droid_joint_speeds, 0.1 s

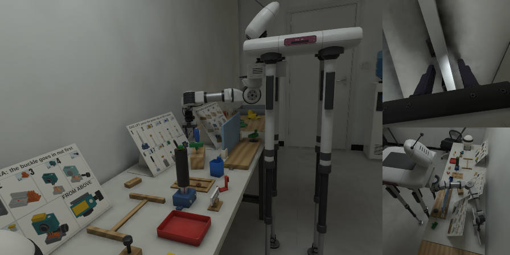R joints -20 90 108 88 88 72 7, 752 -212 19, -1 -1 -100, -96 -26 1, 46. Torso joints 658. Base. Camera -23 1452 517, 41 -89 -23, -91 -40 -7

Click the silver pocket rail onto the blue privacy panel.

[0.00, 0.00, 0.00, 0.00, 0.00, 0.00, 0.00, 0.95, 0.000, 0.000, 0.000, 0.00]
